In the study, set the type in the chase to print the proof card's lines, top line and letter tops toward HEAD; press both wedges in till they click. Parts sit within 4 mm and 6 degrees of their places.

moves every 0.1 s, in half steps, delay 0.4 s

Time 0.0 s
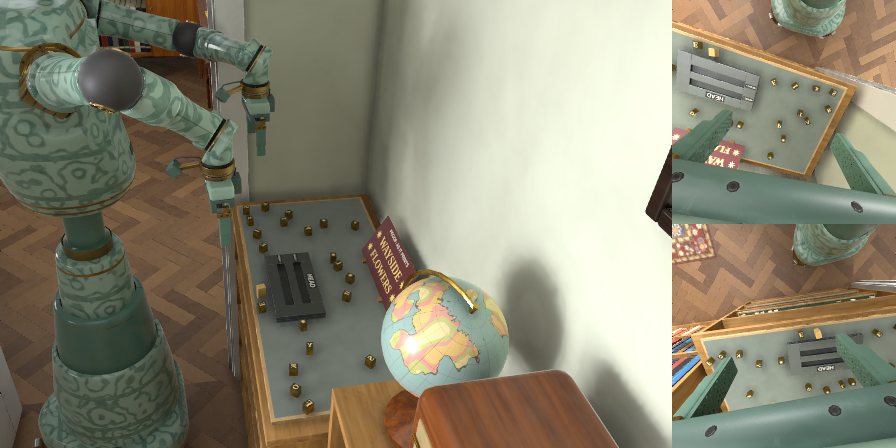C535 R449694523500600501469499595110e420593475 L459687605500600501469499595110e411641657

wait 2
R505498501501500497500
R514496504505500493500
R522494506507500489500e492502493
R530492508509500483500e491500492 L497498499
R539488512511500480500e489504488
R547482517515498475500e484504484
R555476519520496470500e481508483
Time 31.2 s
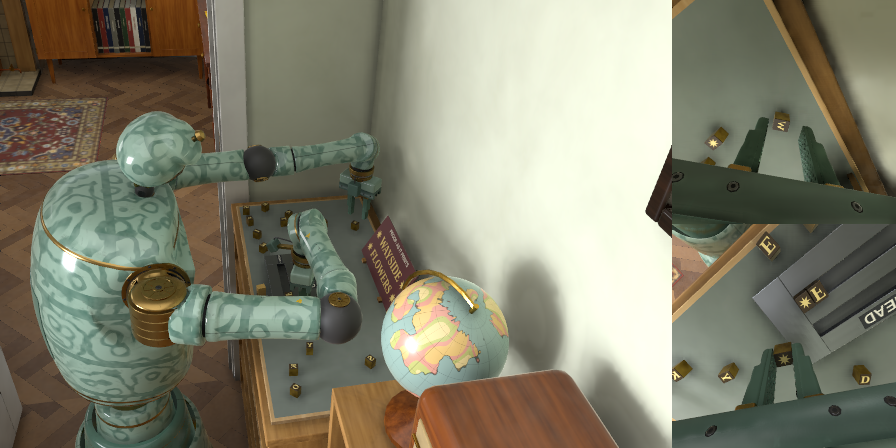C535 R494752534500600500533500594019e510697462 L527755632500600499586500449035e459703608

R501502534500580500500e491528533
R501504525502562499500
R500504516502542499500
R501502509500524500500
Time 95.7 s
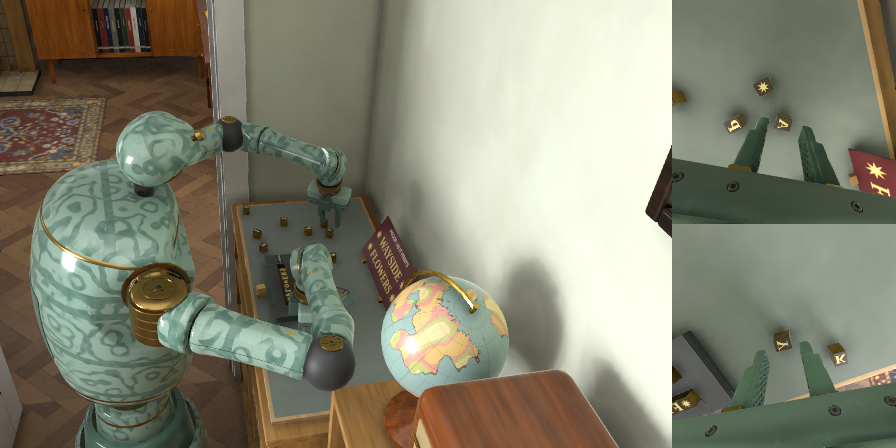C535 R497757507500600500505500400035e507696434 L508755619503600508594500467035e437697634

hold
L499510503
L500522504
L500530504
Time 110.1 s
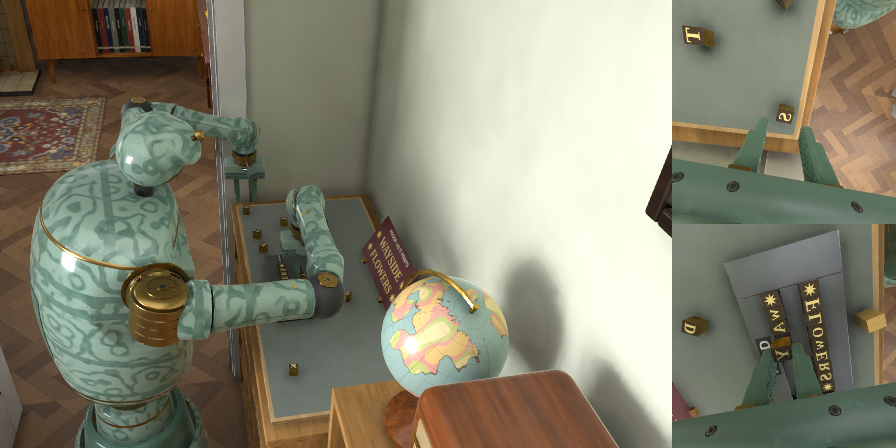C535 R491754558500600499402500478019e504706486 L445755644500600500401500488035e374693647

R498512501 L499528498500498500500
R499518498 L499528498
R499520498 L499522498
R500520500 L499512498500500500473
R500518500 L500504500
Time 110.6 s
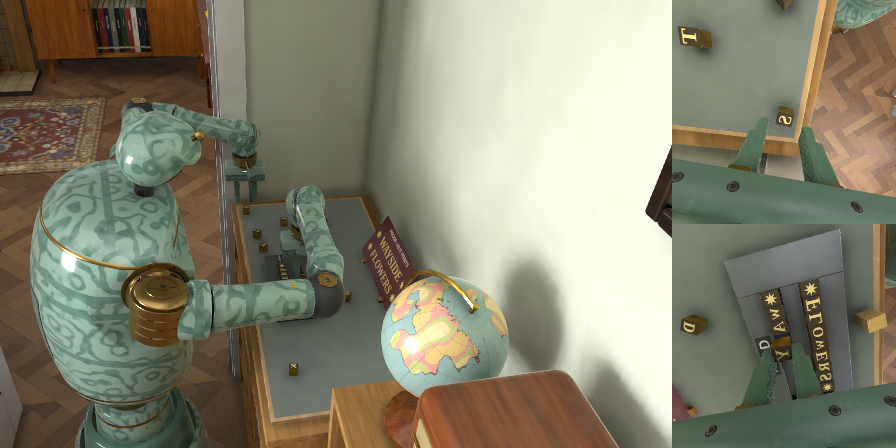C535 R491755559500600499403500476019e503706487 L446759644500600500401500487035e374693647

R499514498
R500510496
R501506495
hold
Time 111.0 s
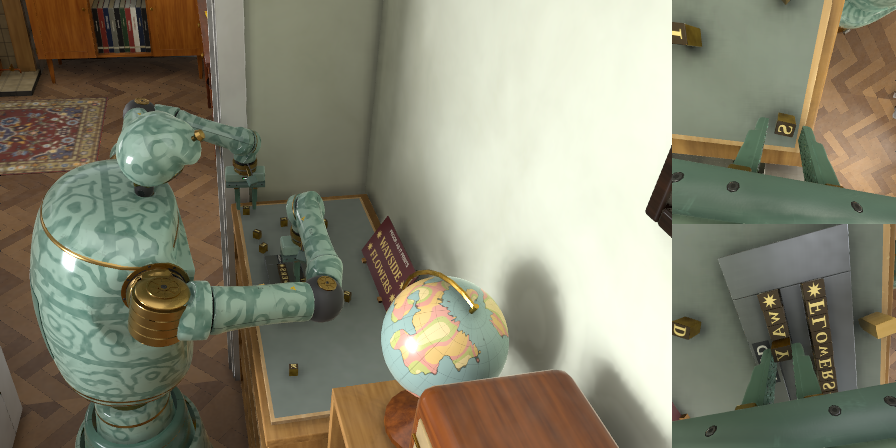C535 R491759559500600499403500476019e503709487 L445762644500600500401500487020e375693647

hold
R499500498500500500510
hold
hold
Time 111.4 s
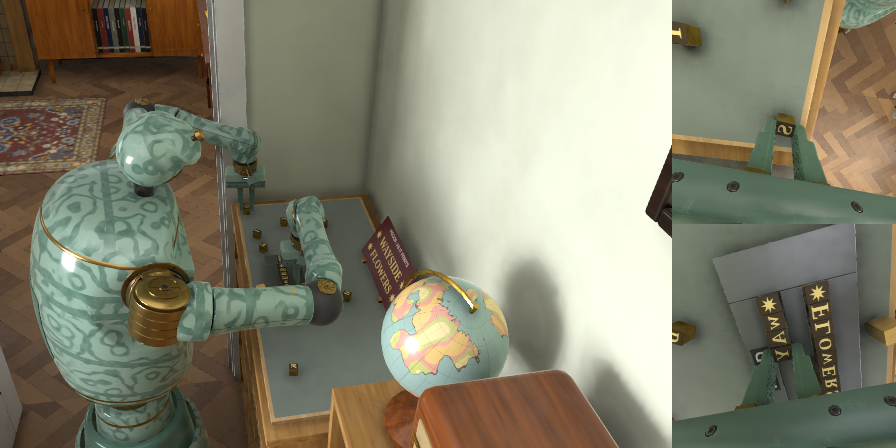C535 R491761558500600500403500476019e503710486 L446762644500600500401500487019e375693648

hold
R500496500 L499496498
R500480500 L499478498
R502464499 L501458497
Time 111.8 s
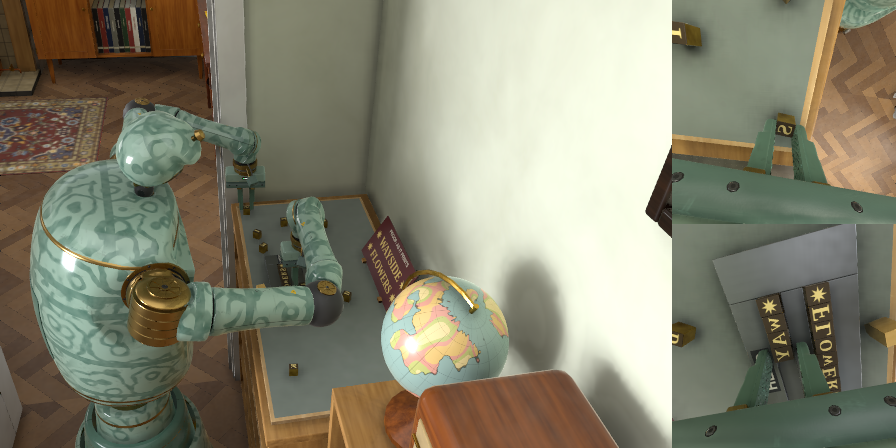C535 R491761558500600500403500476029e503710486 L446762644500600500401500487019e375693648

R509462492500498500500 L505450488
R522470482500496500506 L513454474
R546482468500494500500 L528468449500498500500
R568494454500492500500 L542482425e559474510
R586500441500490500500 L552492403500496500500e583464507
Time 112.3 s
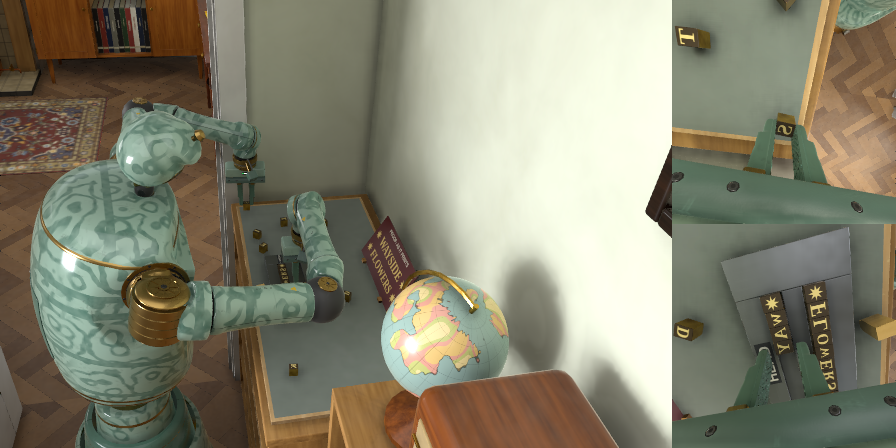C535 R492756557500600499403500476029e504707485 L446756643500600500401500487019e374693647

R595500436500490500500 L559496394
R598500434500490500500 L558500392498496501500
R598498434500488500500 L559500390
R598498434499488498500 L560500389497496499500
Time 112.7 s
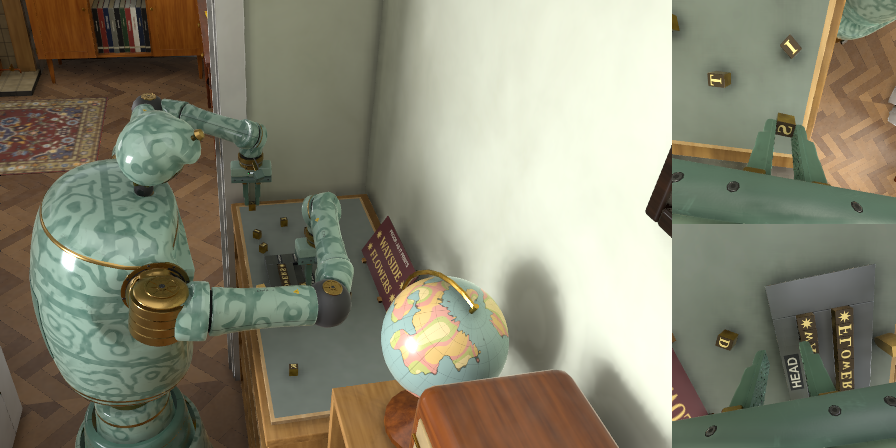C535 R505754549500600500405500470035e507703476 L454751628500600501401500485019e386687649

R598498434501488497500 L561498386e620452460
R588500440500490500500e504494475 L560498389499496498500e625412432
R577500449500490500500e500492479 L560498391499496498500e622392404
R556498461 L560498391499496498500e614404385
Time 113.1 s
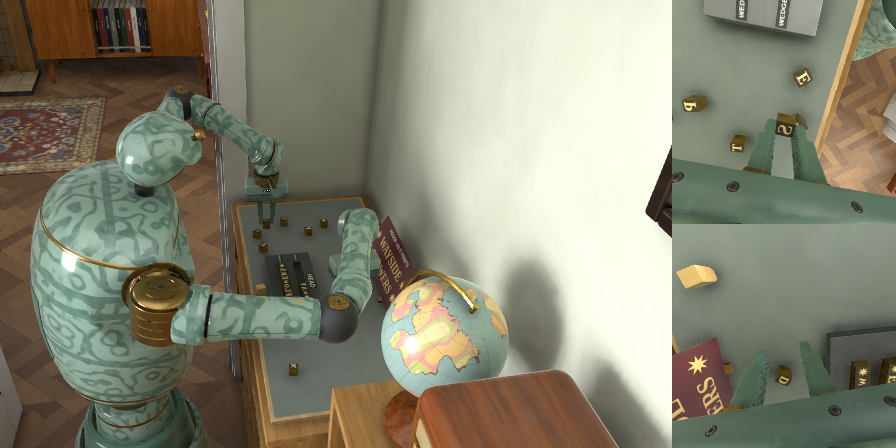C535 R527754535500600499407499462035e510701464 L467751606499600501402499483019e410681646

R534498475501496497500 L560500391499496498500e598430383
R516498491 L557500400e583456387
R505498497 L550498411499498498500e561474407
L535502436e540492437
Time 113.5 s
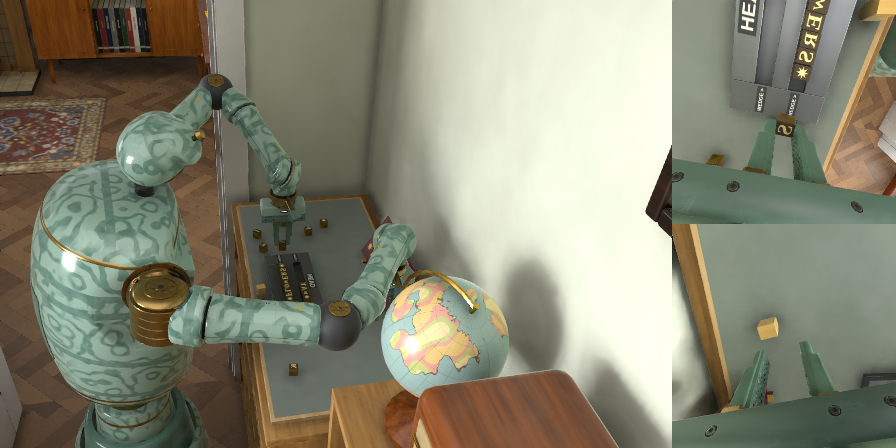C535 R543754524499600500410499456035e510699459 L480751583499600501402499480019e435662628

L523506459e526498457
L511506480
hold
hold
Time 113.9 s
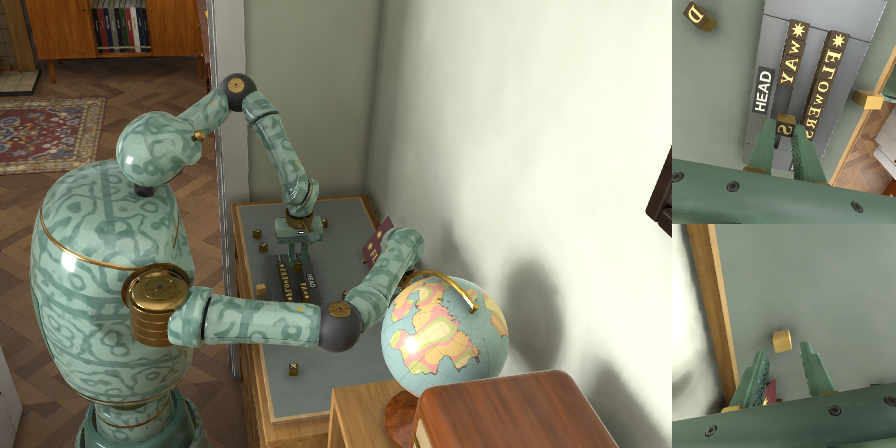C535 R545754523500600500411500455035e510699458 L490752565500600501402500478019e449656608

hold
hold
hold
R498498501
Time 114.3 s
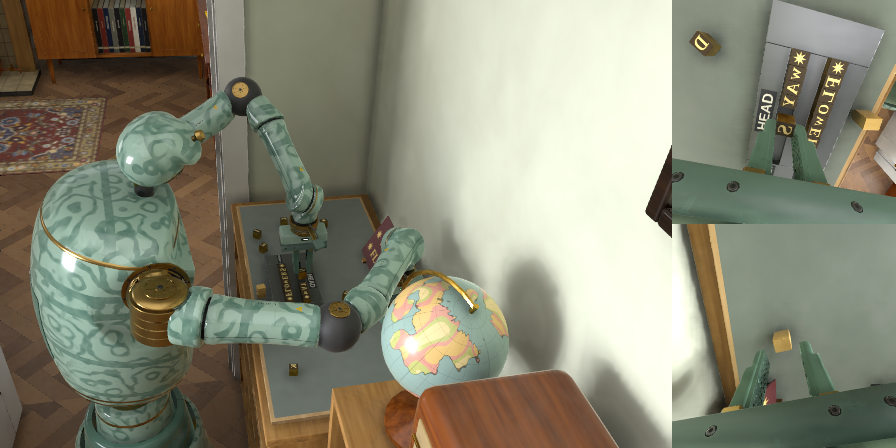C535 R545754523500600500411500455035e510699458 L491753562500600501402500478019e451656605

hold
hold
R497500499
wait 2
L499508498
L501520497500498500500
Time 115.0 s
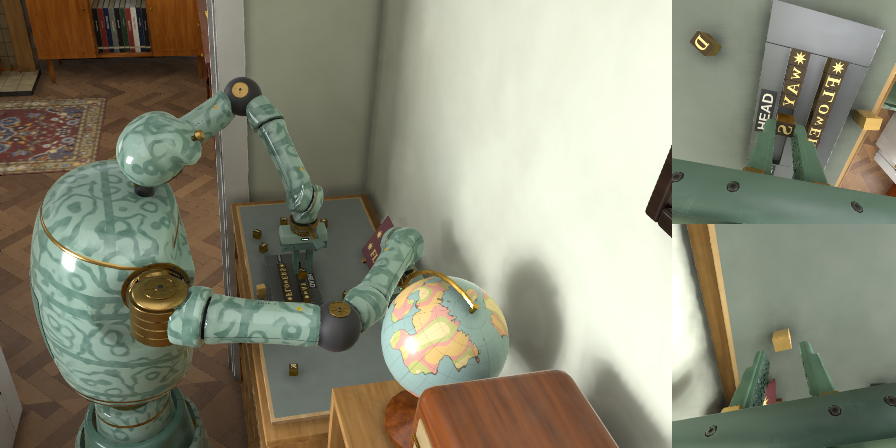C535 R545754523500600500410500455035e510699458 L491753562500600500402500478019e451656605

L501524497
L499522498e510508490
L499518498e507504492
L499516498e508508493
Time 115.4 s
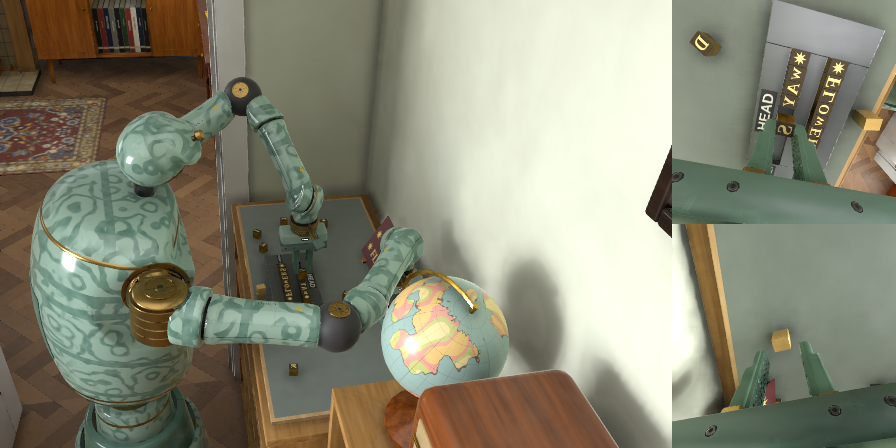C535 R545754523500600500411500455035e510699458 L491754562500600500402500478019e452657604

L500514496e508508493
R500498500 L500506496e505502493
L501502497e503500494
hold
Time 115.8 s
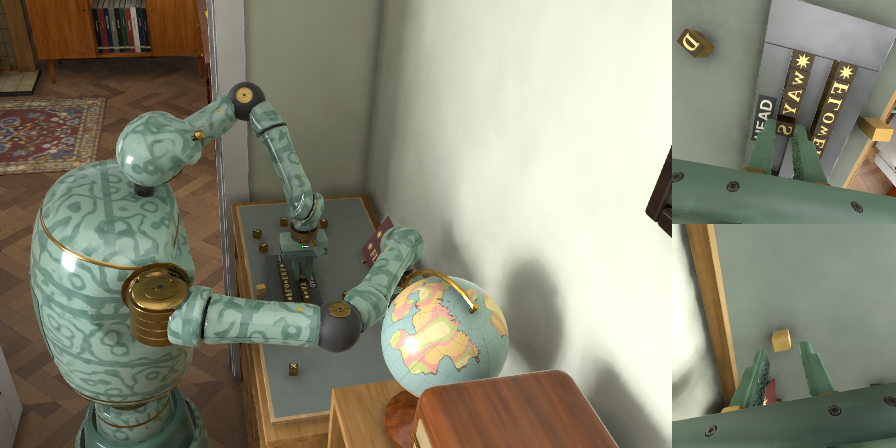C535 R545754523500600500411500455035e510699458 L491759562500600500403500478019e454659603

hold
L500500500
hold
hold
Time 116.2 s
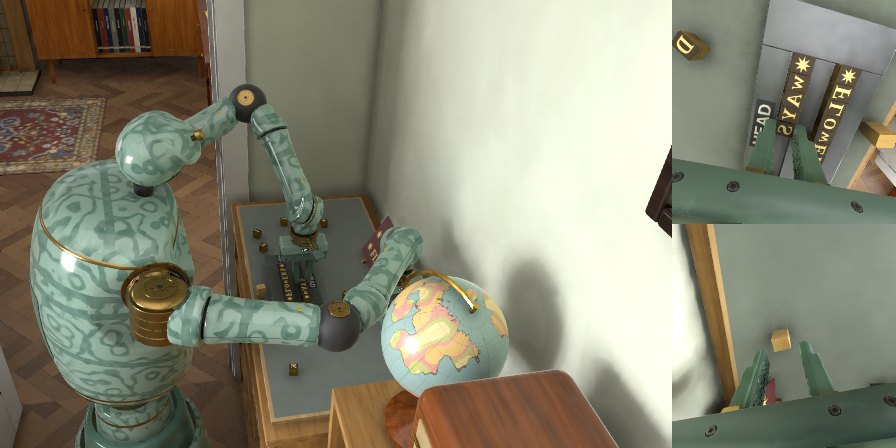C535 R545754523500600500411500455035e510699458 L492760561500600501403500478019e454659602

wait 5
L500500500500500500510
hold
hold
hold
L497494499
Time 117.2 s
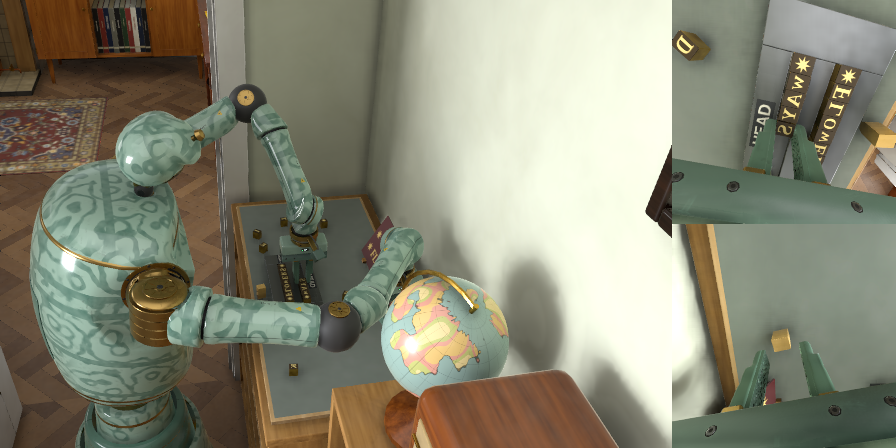C535 R545754523500600500410500455035e510699458 L492760561500600500403500478027e454659602

L499480498
L498466501499502498500
L490466510499504498500
L482476524500510500506
L467488547500518500500
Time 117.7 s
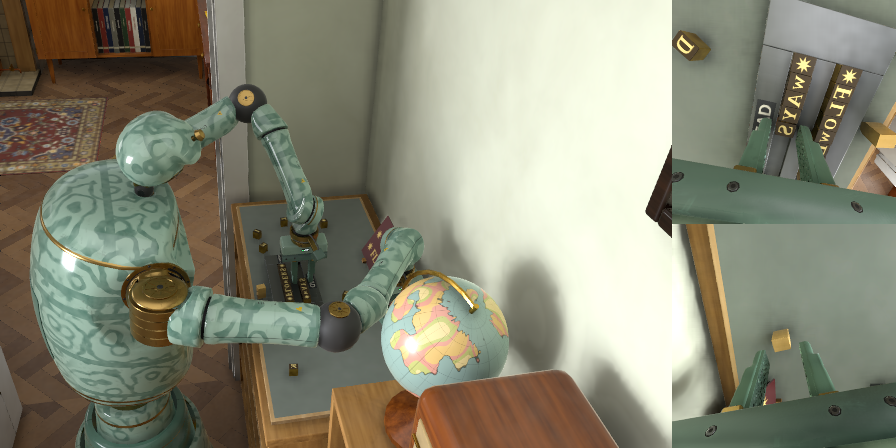C535 R545754523500600500410500455035e510699458 L492759561500600500403500478029e454658602

L454496568500526500500
L441498585500530500500
L436498593501534502500
L434498594501536502500e414528594
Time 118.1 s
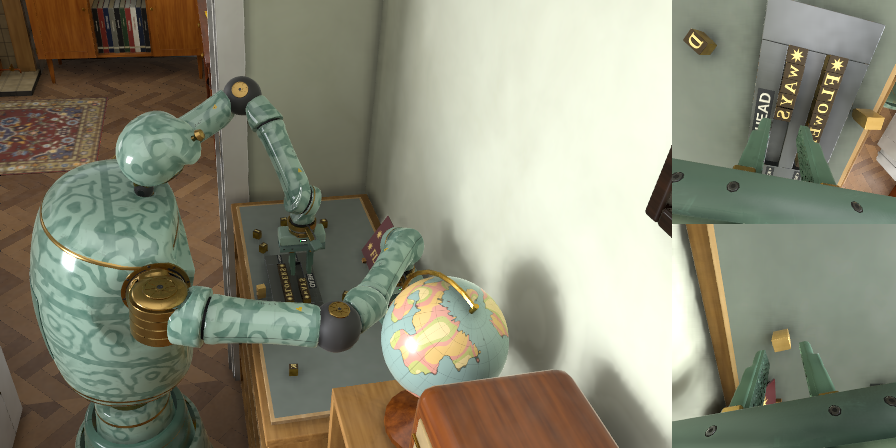C535 R545754523500600500410500455035e510699458 L488753566501600500401501485035e448654608

L435500595501536502500e399558605
L433500596500536500500e382578603
L435502595500534500500e377582583
L442504587503532501500e386584562
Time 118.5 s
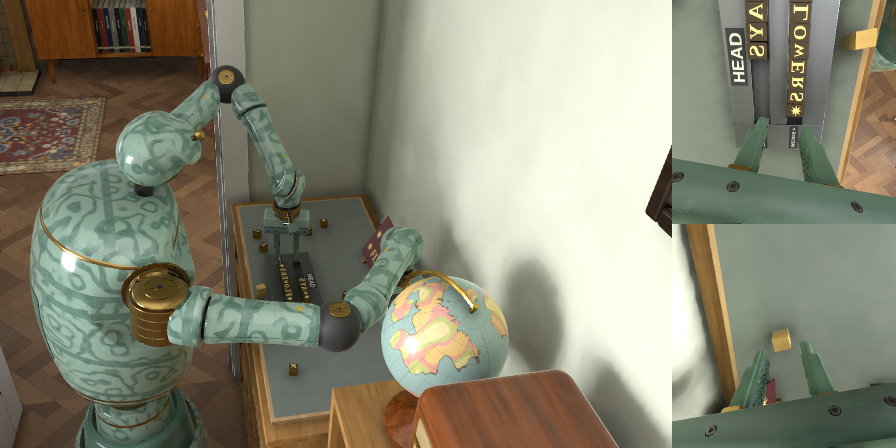C535 R545754523500600500411500455035e510699458 L477753582500600500400500506035e432657627

L449508576503528501500e398582543
L463508556503520501500e429558525
L476510535501512502500e460534507
L490506515501506502500
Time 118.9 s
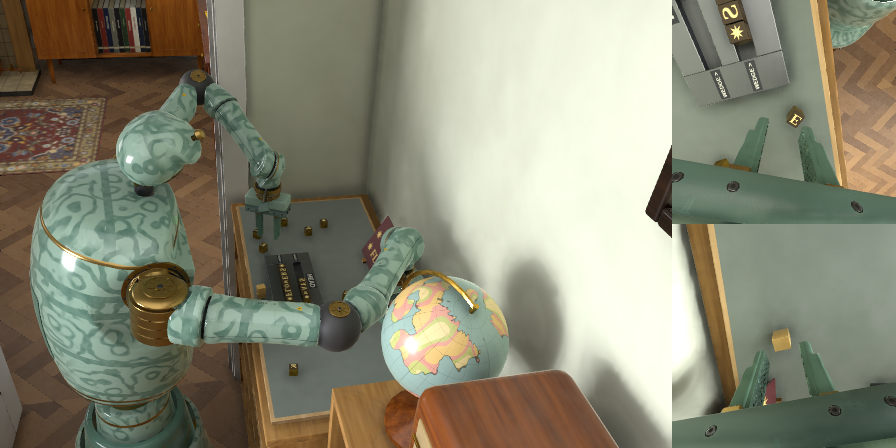C535 R545754523500600500411500455035e510699458 L463753602501600499405501531035e407674645

hold
hold
hold
L500510500500498500500
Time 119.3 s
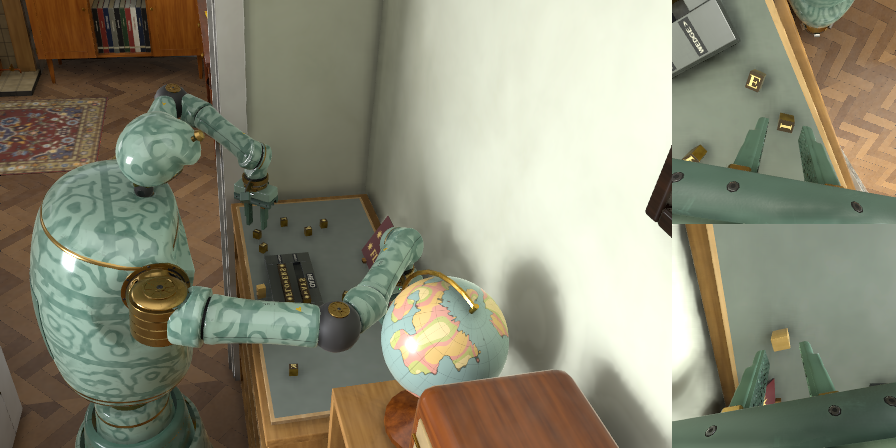C535 R545754523500600500410500455035e510699458 L457755612500600499410501543035e396682648

L500522500
L499528498500498500500
L499526498
L499520498e501520502
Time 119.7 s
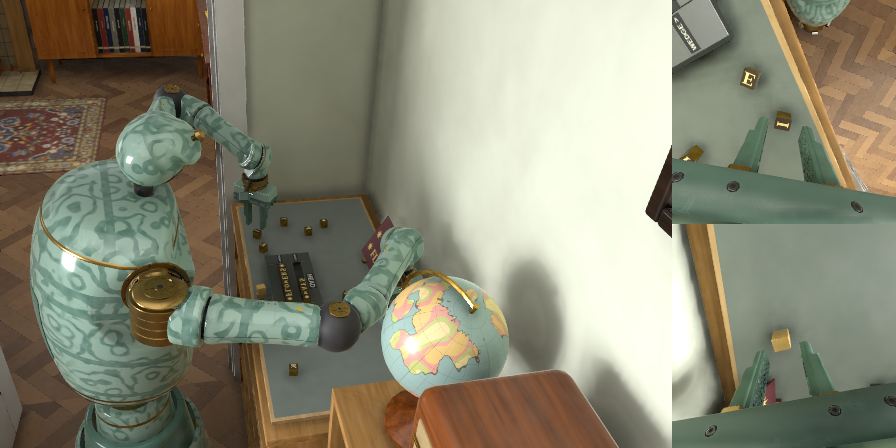C535 R545754523500600500411500455035e510699458 L456756613500600500410500543035e396683648

L499512498500500500473
L500506500
hold
hold
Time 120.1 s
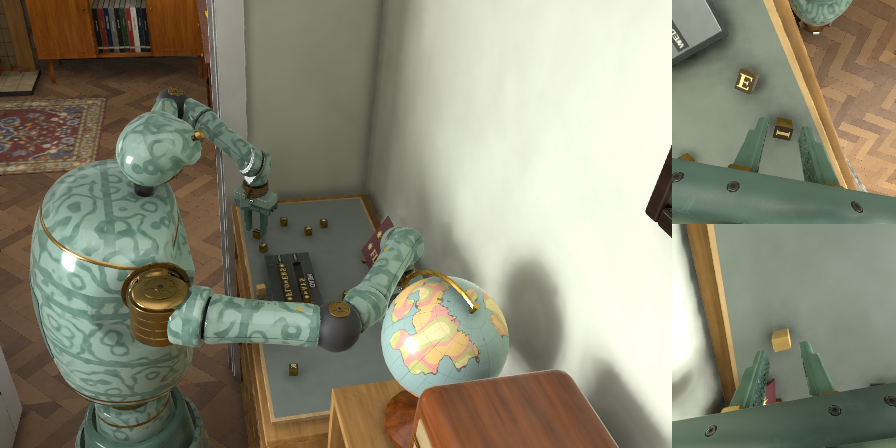C535 R545754523500600500410500455035e510699458 L457762612500600500409500542035e398685648

L499496498
L497478499
L499458498500502500500
L503450494500510500500
L510454485500522500500
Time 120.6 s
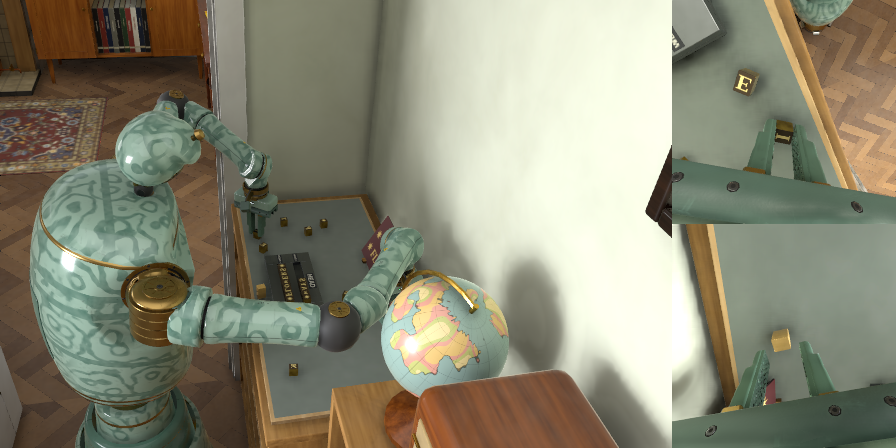C535 R545754523500600500410500455035e510699458 L457762612500600500409500542019e398686649

L521468469500544500500
L530482457500566500500
L538494446500582500500
L544498440499592498500
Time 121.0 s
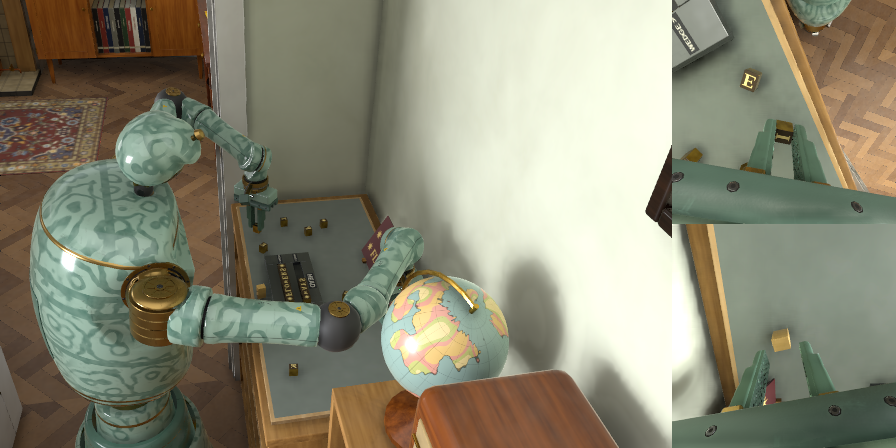C535 R545754523500600500410500455035e510699458 L457754612500600500412500547019e398683648

L544500437499594498500
L543498438499594498500
L543498438500594500500
L544498437500596500500
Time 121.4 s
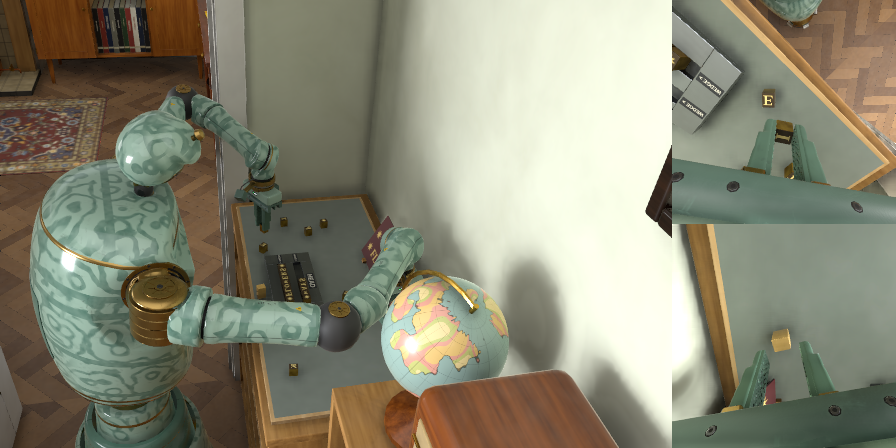C535 R545754523500600500410500455035e510699458 L464751602500600500445500584019e411681646

L544500437499596498500
L543500438499594498500
L543498438499594498500
L543498438499594498500
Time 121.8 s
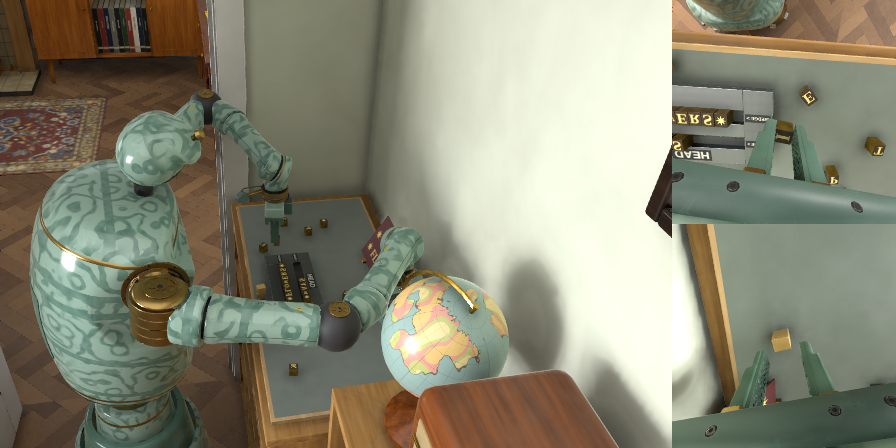C535 R545754523500600500411500455035e510699458 L474751589499600500512500599019e427682639

L539500443499588498500
L534502450499576498500
L526504464499556498500
L516506479500534500500
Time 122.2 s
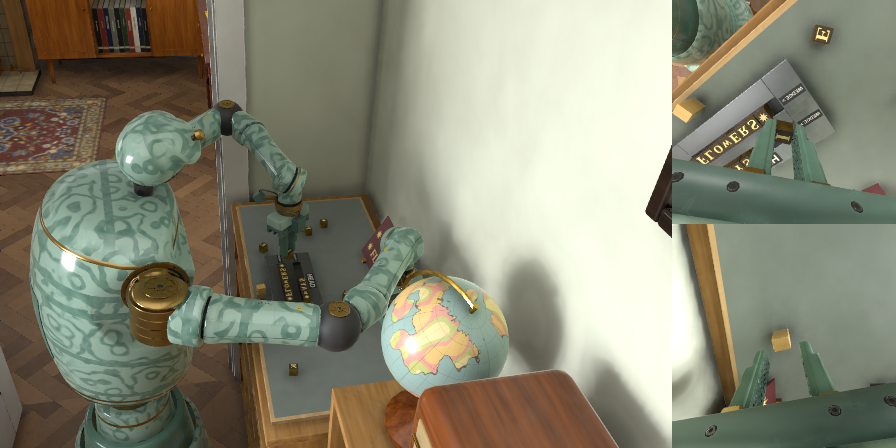C535 R545754523500600500411500455035e510699458 L483751576499600500573500569019e441687631

L507502492500516500500
hold
L497498499
hold
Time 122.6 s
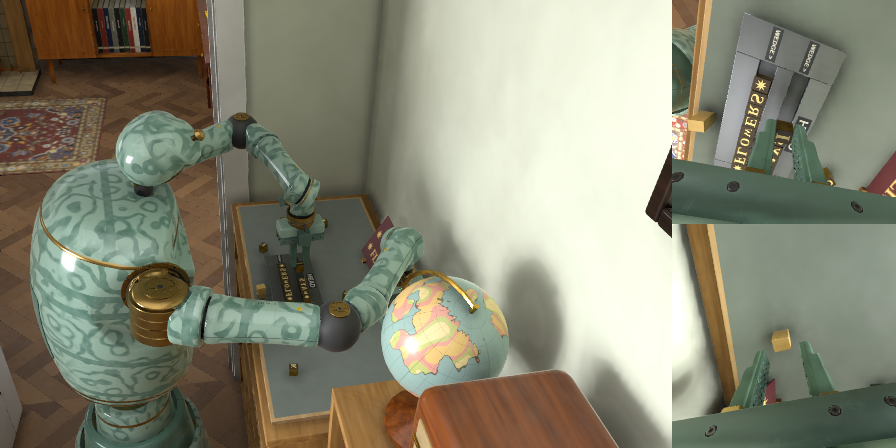C535 R545754523500600500410500455035e510699458 L490752567500600500597501526019e448691624

L498502501
L500510500
L499518498
L499522498
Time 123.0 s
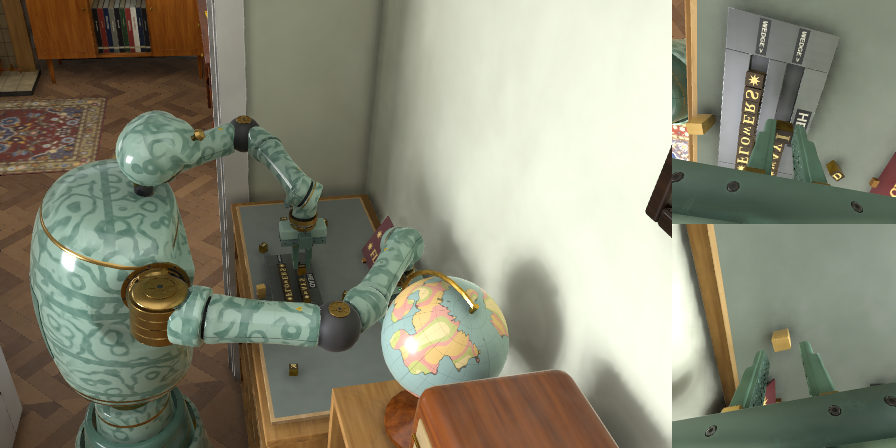C535 R545754523500600500411500455035e510699458 L490752566499600500598501522019e448691624

L497522499
L497520499
L499516498
L501512497
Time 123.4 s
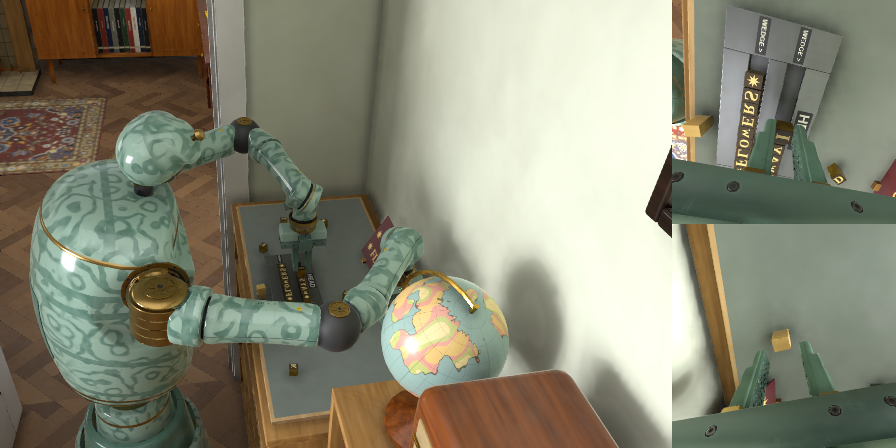C535 R545754523500600500410500455035e510699458 L490755566499600500598501522019e448693624

L500506496
L500502496
hold
hold
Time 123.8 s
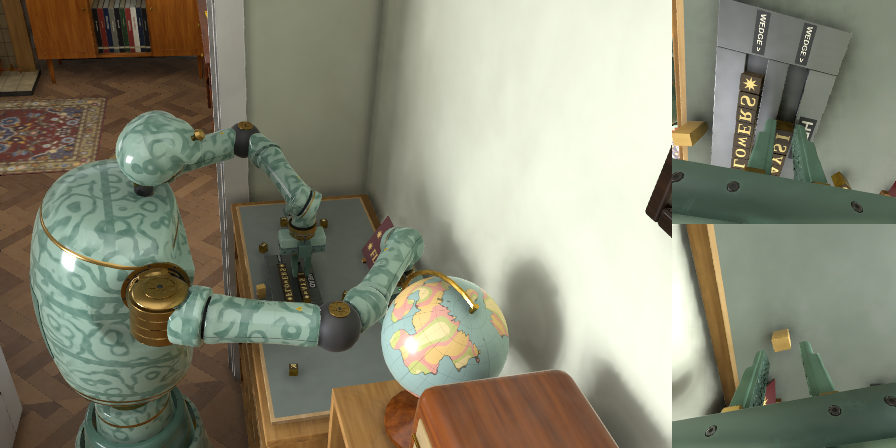C535 R545754523500600500410500455035e510699458 L490760566499600500597501522019e449696624

L499502498500500500510
hold
hold
L498498501
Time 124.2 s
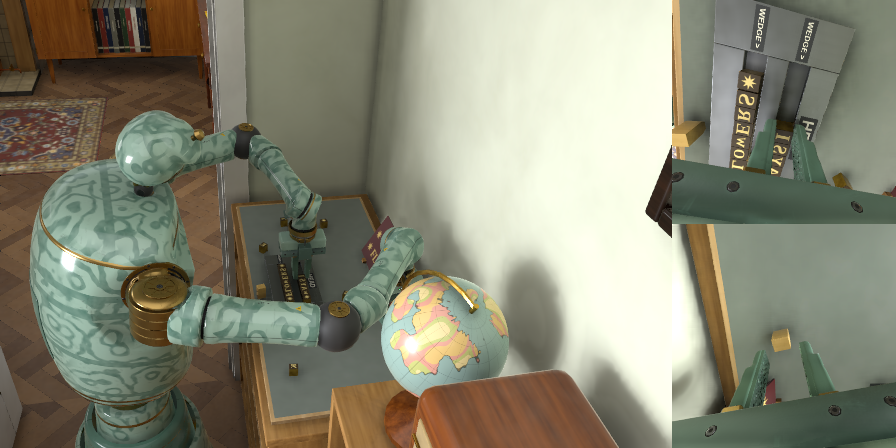C535 R545754523500600500410500455035e510699458 L491760565500600500597500522019e449696623

L498494501
L498480501
L502466499
L515464494500508500500
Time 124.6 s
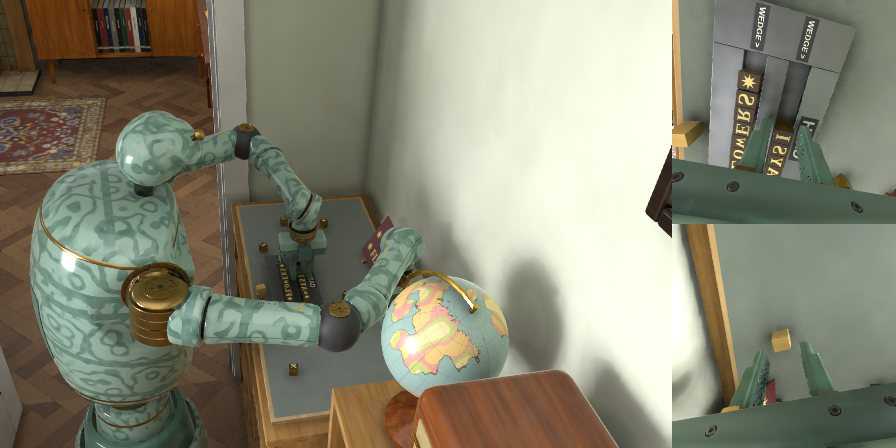C535 R545754523500600500410500455035e510699458 L491760565499600500597501522029e449696623

L531472486500518500506
L563486473500536500500
L592496463499552498500
L607502457499560498500
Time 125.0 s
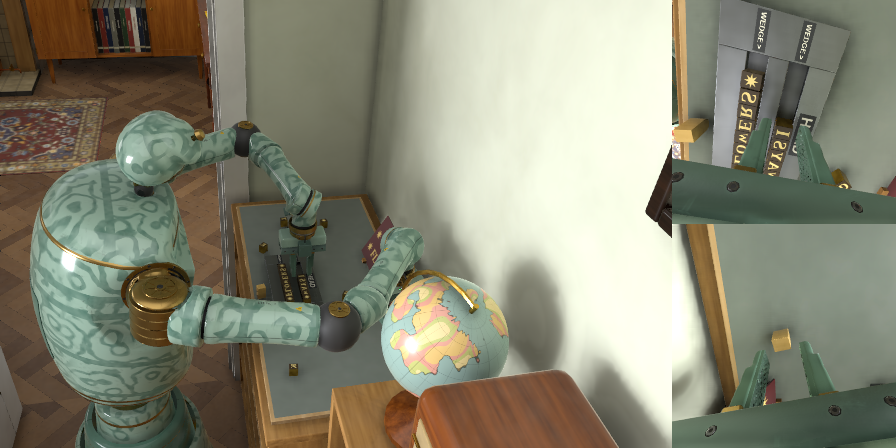C535 R545754523500600500410500455035e510699458 L491756565500600500598500522029e449692623

L601506460501558497500
L577510469501544497500
L546512480499528498500
L523508491501514497500
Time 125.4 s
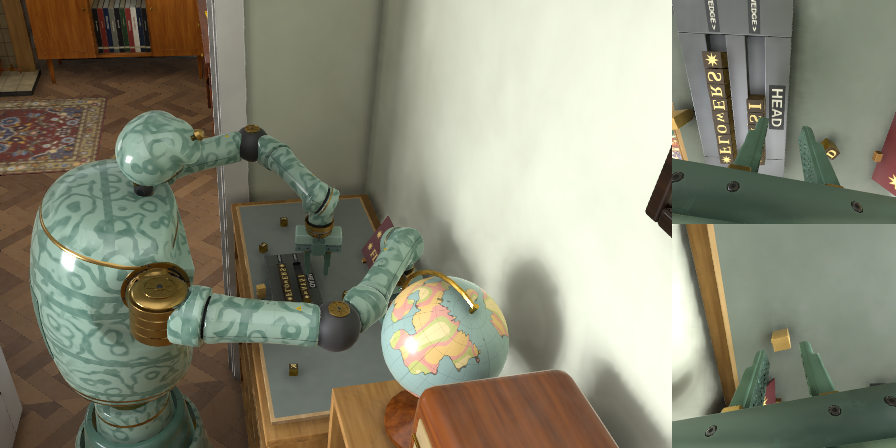C535 R545754523500600500410500455035e510699458 L506753559499600500600501492035e459695610

hold
hold
hold
L500510500
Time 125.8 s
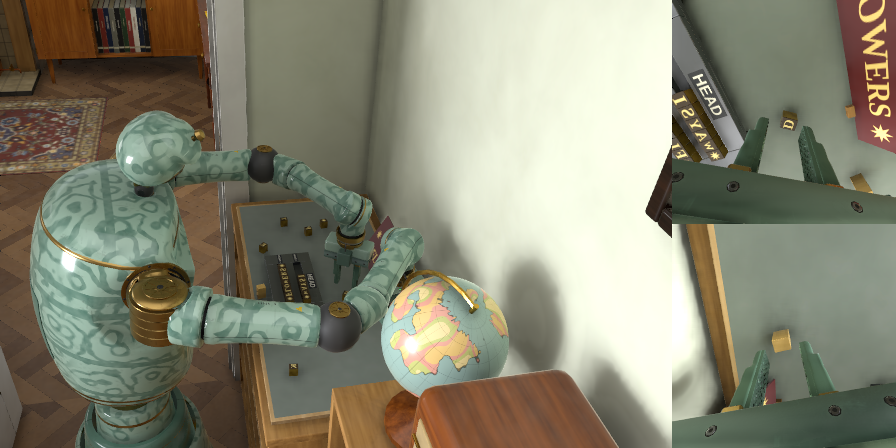C535 R545754523500600500410500455035e510699458 L520755554499600500594501465035e464699598

L500522500
L498528501500498500500
L498526501
L499520498
